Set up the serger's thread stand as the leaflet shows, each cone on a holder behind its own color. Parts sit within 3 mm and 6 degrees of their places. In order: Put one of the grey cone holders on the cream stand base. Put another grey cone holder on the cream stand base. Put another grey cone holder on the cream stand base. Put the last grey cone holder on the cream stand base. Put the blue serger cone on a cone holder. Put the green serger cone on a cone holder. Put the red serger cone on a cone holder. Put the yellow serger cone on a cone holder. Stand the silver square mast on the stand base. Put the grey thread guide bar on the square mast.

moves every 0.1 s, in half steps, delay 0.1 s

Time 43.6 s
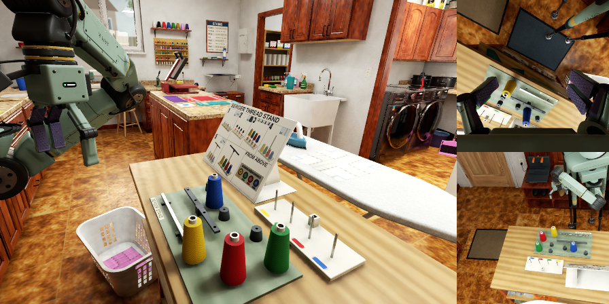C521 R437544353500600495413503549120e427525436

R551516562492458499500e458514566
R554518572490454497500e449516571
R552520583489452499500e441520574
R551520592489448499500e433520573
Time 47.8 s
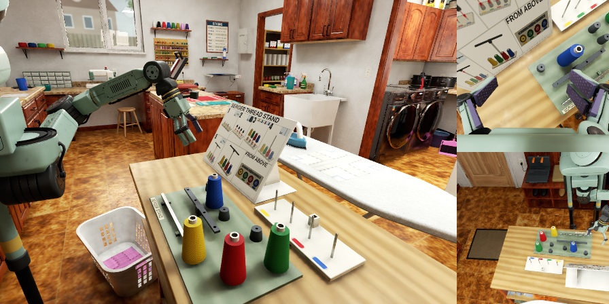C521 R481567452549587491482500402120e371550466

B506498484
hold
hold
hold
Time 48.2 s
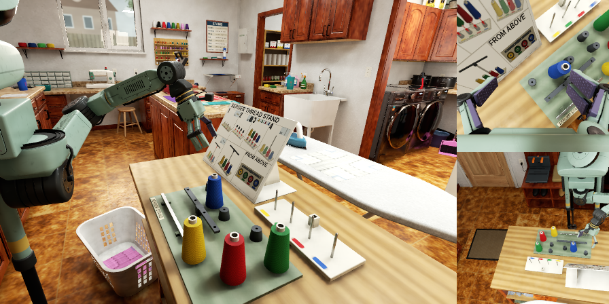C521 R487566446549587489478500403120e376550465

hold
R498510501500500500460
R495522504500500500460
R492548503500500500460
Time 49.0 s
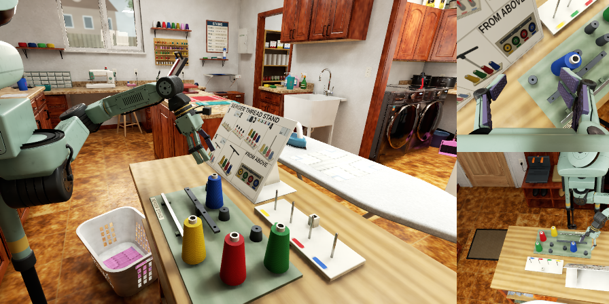C521 R486580447549587489478500403090e372557466

R497572500500500500463
R498550501
R498532501
R500514500
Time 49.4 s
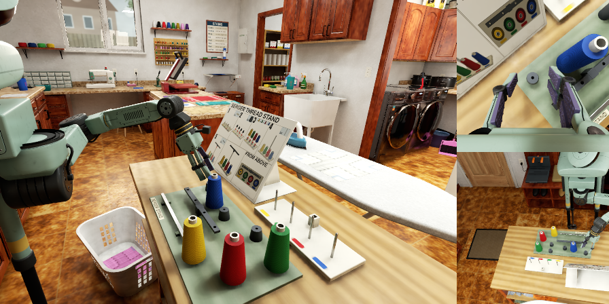C521 R486594447549587489478500403053e369565466

hold
hold
hold
R500508500
R501518502
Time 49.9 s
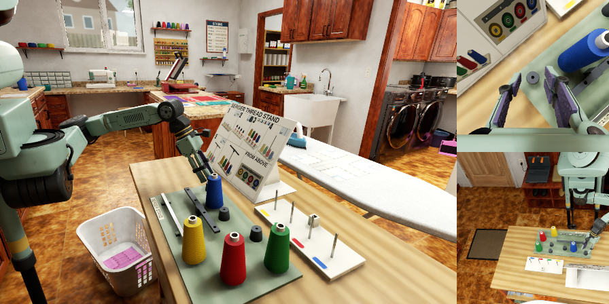C521 R486596447549587489478500403044e369566466

R501528502
R501530502
R500528500
R500526500
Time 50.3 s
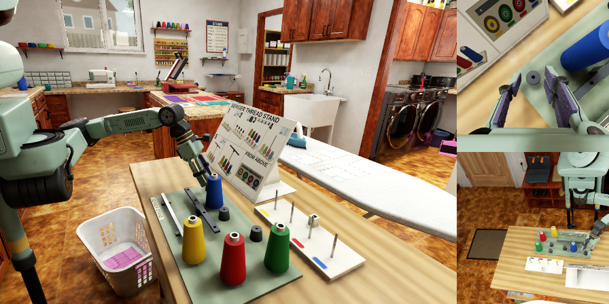C521 R486601447549587489478500403044e369569466

R500518500
R500512500
hold
hold
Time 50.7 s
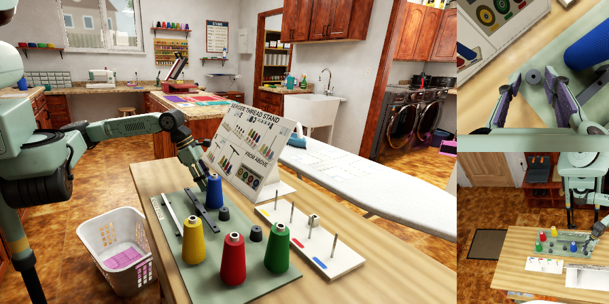C521 R486605447549587489478500403044e368571466

hold
R500500500500500500460
R500500500500500500460
R500500500500500500460
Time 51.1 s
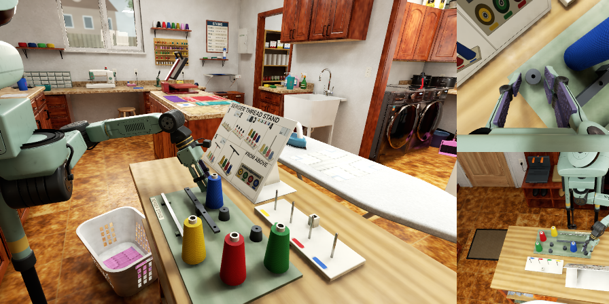C521 R486605447549587489478500403037e368571466

R500500500500500500463
hold
hold
hold
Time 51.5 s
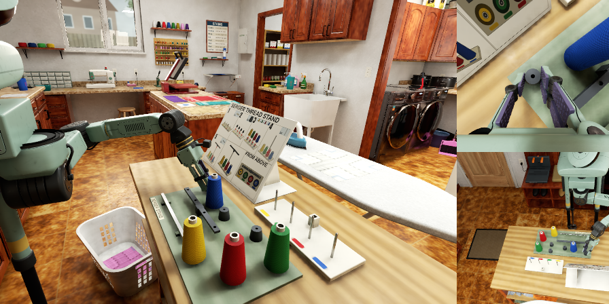C521 R486605447549587489478500403029e368571466

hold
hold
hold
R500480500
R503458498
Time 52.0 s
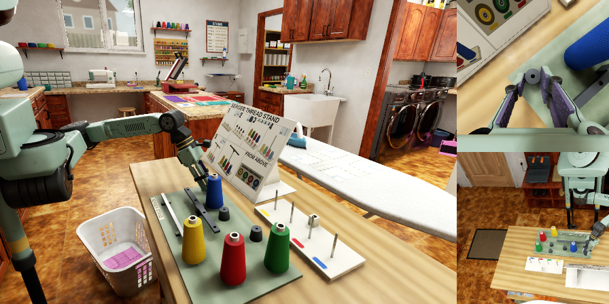C521 R486605447549587489478500403028e368570466

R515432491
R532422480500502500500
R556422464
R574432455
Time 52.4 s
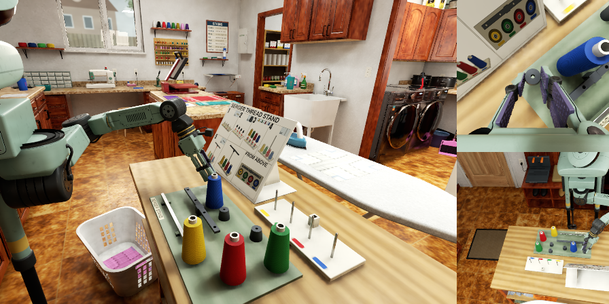C521 R489593445549587489477500403028e373563467

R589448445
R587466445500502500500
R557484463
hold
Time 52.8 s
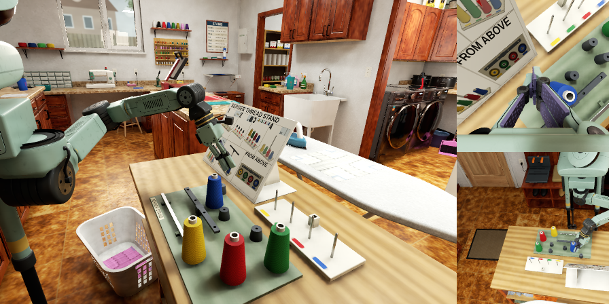C521 R508581434548587488476500403000e396551468

hold
R491500507500500500540
R480506516500500500540
R459524532500498500540
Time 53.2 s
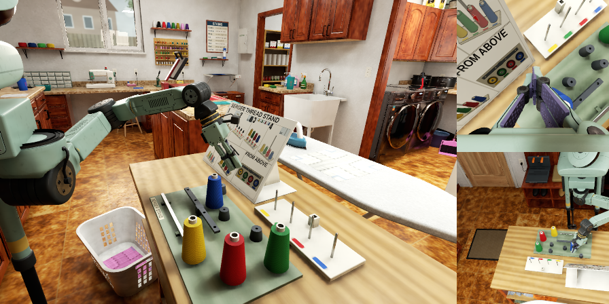C521 R507581434548587488476500403001e394552468

R443544544499498498540
R448558541499498498500
R464560528
R481546512
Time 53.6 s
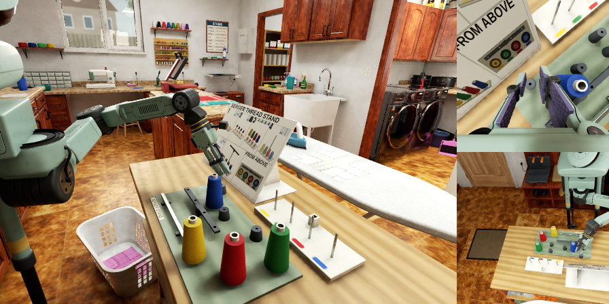C521 R497590442549586488477500403034e381561468

R494526505
hold
hold
hold
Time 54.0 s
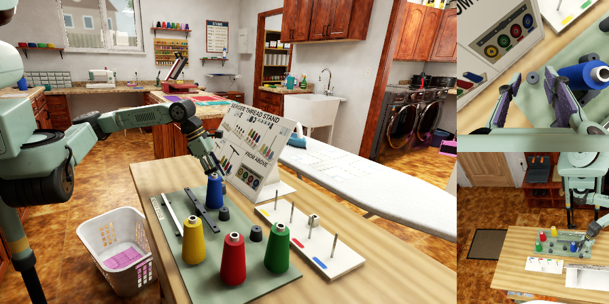C521 R496595443549587488477500403044e380563468

R501510502
R503520500
R503528500
R500532500
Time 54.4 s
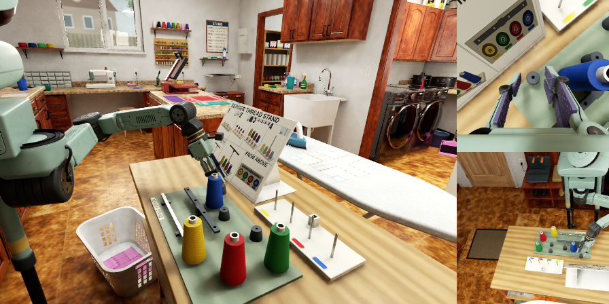C521 R496599443548587488477500403044e380564468

R500530500
R500526500
R500518500
R500512500
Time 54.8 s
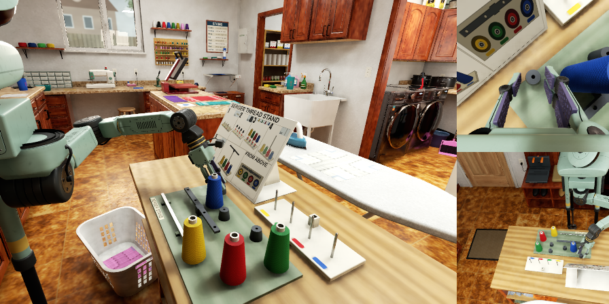C521 R496604443549587488477500403044e379567468

R500506500
hold
hold
R500500500500500500460
R500500500500500500460
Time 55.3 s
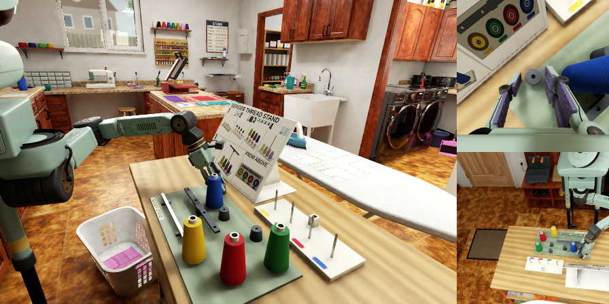C521 R496605443549587488477500403044e379567468

R500500500500500500460
R500500500500500500460
hold
hold
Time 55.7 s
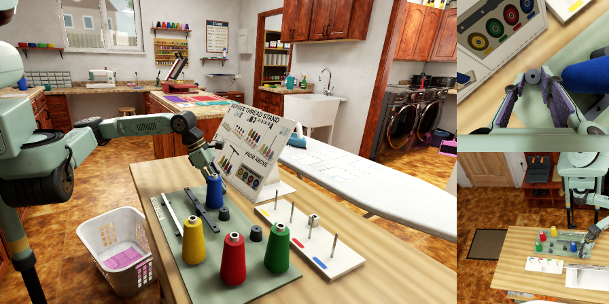C521 R496605443549587488477500403029e379567468

hold
hold
hold
hold
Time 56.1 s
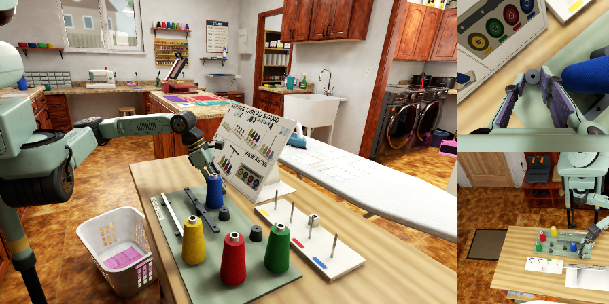C521 R496605443549587488477500403028e379567468

R500482500
R502460499
R509436493
R523424484
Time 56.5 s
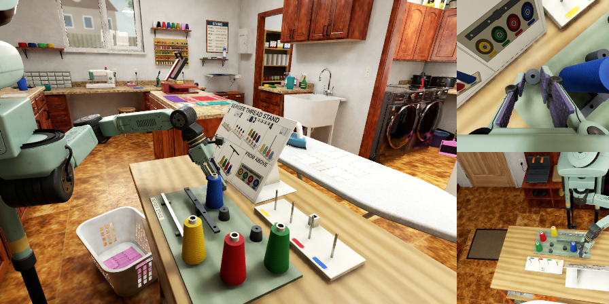C521 R497598442549587489477500403028e381563468

R542420472
R556430461500502500500
R567446453
R575464449
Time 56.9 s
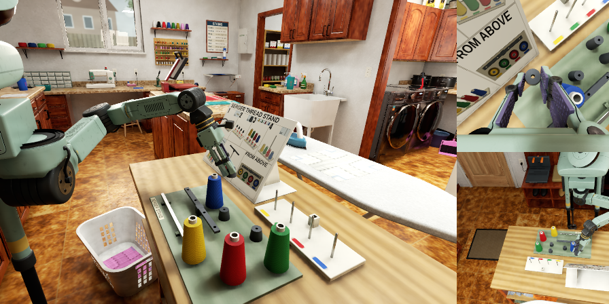C521 R506584436548587488476500403028e390555468

R579480446
R583492443500502500500
R583502443
R581506444500502497500
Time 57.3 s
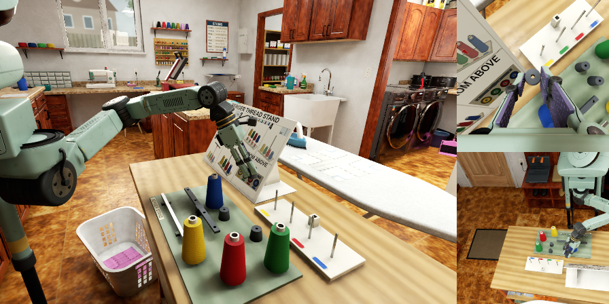C521 R522580425547587488475499403028e409548466

R571510452500502497500
R560512460
R539512475
R517510489
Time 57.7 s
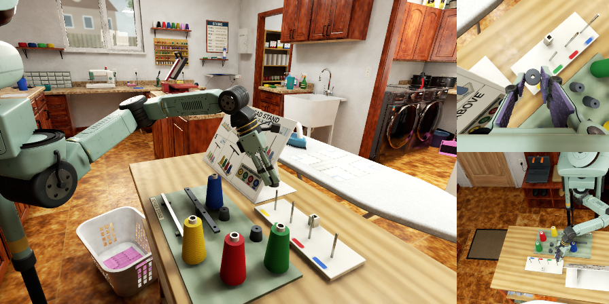C521 R537583415547587487474500403028e427547461

hold
hold
hold
hold
R500500500
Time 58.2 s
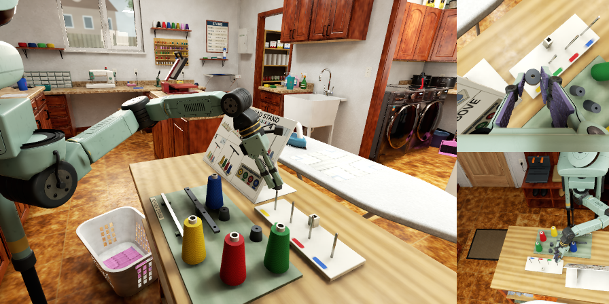C521 R537583415548587487474500403028e427547461

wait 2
R502502499
R504506499
R504510499
R503512500
R502512499
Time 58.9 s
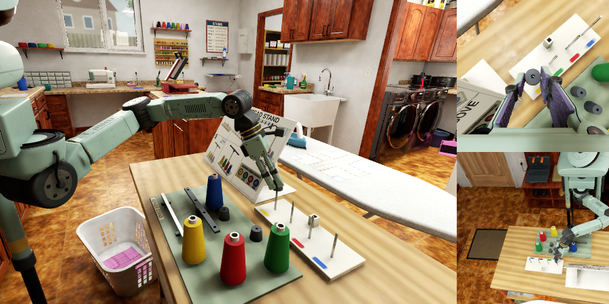C521 R538585415548587487474500403028e428548461

R500510500
R500510500
R500512500
R500512500
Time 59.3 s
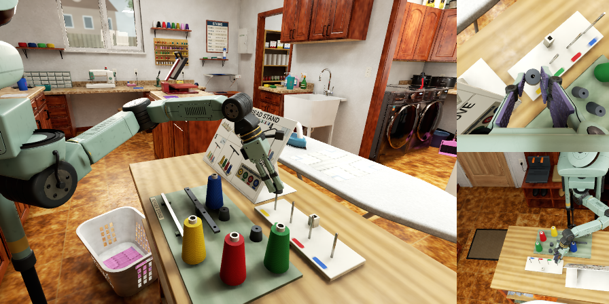C521 R538587415548587487474500403028e428548461

R500512500
R500508500
hold
R500502500
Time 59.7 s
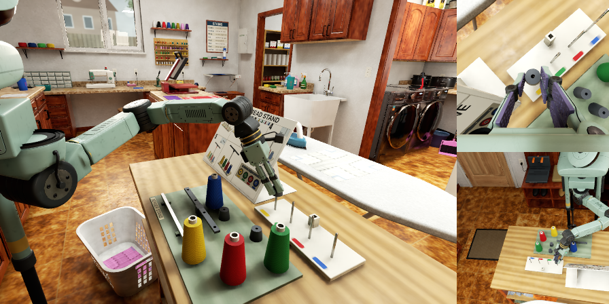C521 R538589415548587487474500403028e428550461

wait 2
R499514498
R499530498
R500544500
R500548500
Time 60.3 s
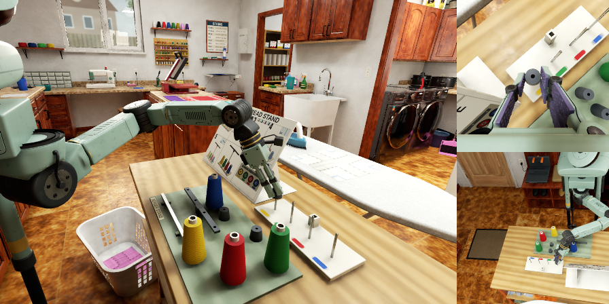C521 R538593415548587487475500403028e428552462

R500546500
R500542500
R500528500
R500520500
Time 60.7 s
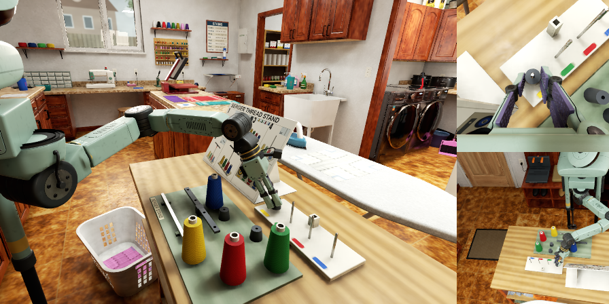C521 R538602415548587487474500403028e428556463

R500512500
R500512500
hold
hold
R500514500
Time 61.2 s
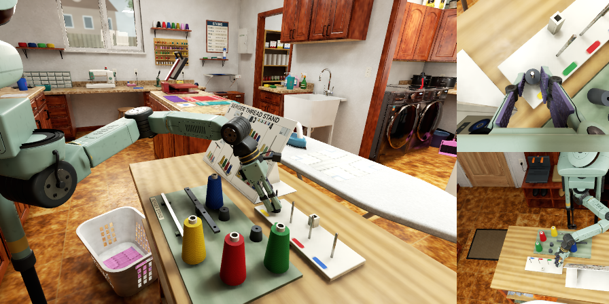C521 R538603415549586487474500403028e427556463

R500518500
R500522500
R500526500
R500528500
R503504500501500502500
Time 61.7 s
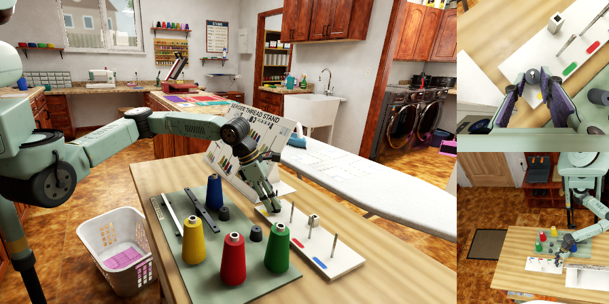C521 R538603415550586487474500403028e427557463

R500504500500500503500
hold
R500504500
hold
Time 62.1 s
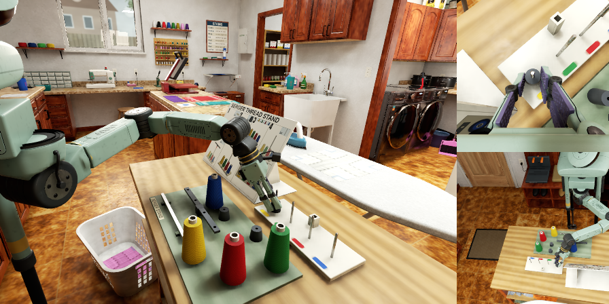C521 R538603415549586487474500403028e427556463

hold
R500500500500500500500
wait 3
R500500500500500500515
hold
hold
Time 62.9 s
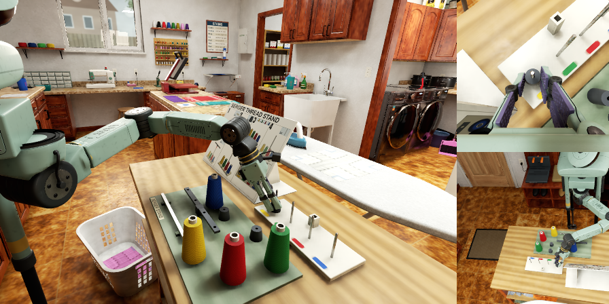C521 R538603415549586487474500403030e427556463

hold
hold
hold
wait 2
R500482500500500503500
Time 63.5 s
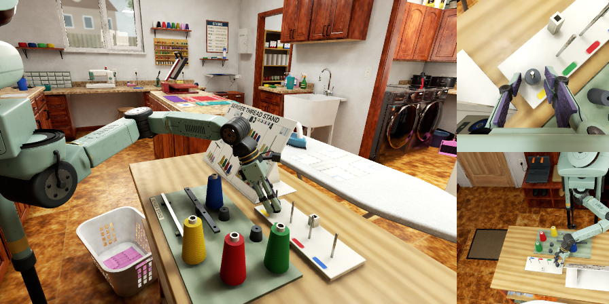C521 R538603415549586487474500403043e427556463

R494466499
R466462496501504502500
R434472490501508502500
R410478479500508500500
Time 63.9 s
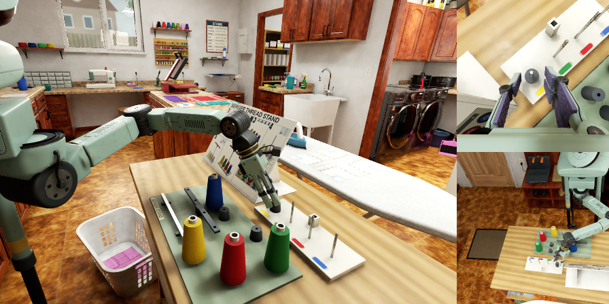C521 R536598415548587487474500404043e425554463

R398486463500510500500
R402492442500512503500
R414494422500512503500
R436498405500512503500
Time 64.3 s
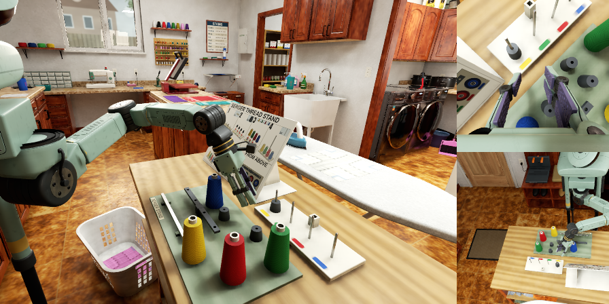C521 R517594408547587484467500406043e412551466

R456502395500510503500
R476506394500510503500
R489508402498510501500
R498508436
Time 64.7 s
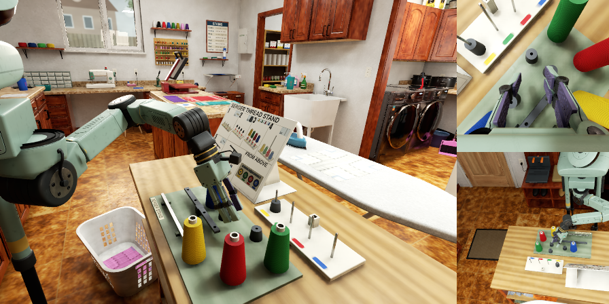C521 R507595385545587481460500409043e420545463

R499506470500504500500
R500504490
hold
hold
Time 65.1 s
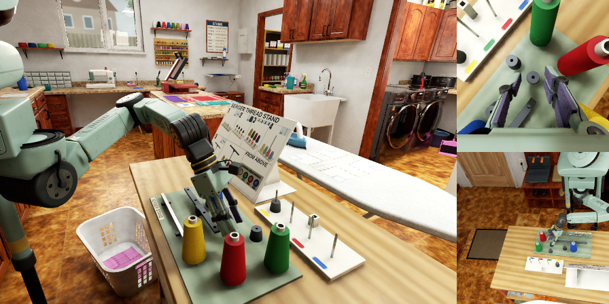C521 R507596378544587480457500410043e423545462

hold
R501508502
R501518502
R500526500
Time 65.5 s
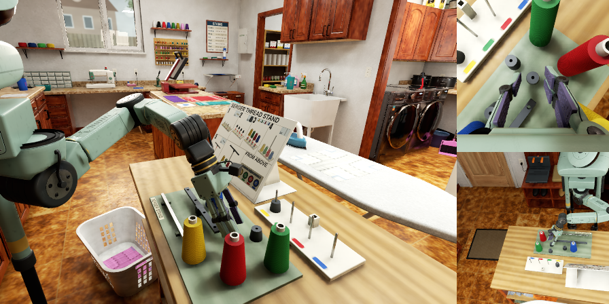C521 R507597379544587479457500410043e423546462

R500530500
R500530500
R502524499
R500518500
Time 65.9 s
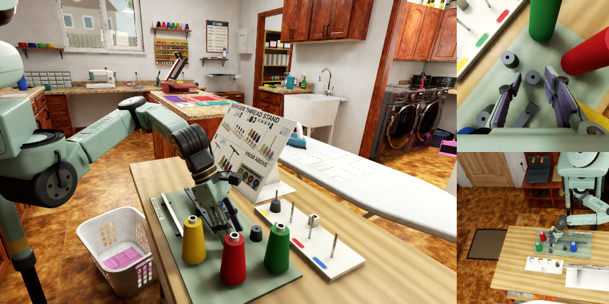C521 R507603379544587479457500410043e424547462

R500510500
hold
R500502500
R500502500500500500460
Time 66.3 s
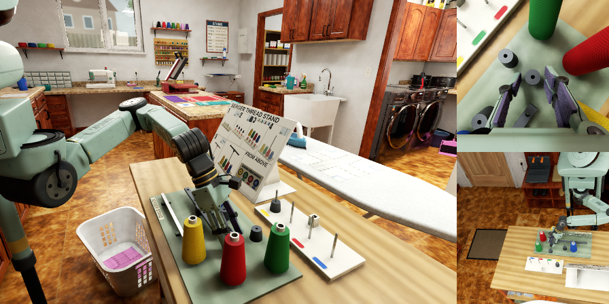C521 R507605378544587479457500410044e424548462

R500500500500500500460
R500500500500500500460
R500500500500500500462
hold
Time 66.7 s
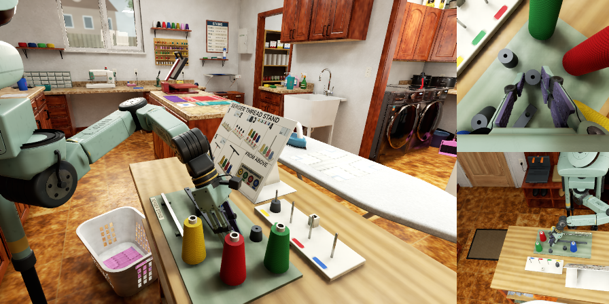C521 R507605378544587479457500410029e424549462

hold
hold
hold
hold
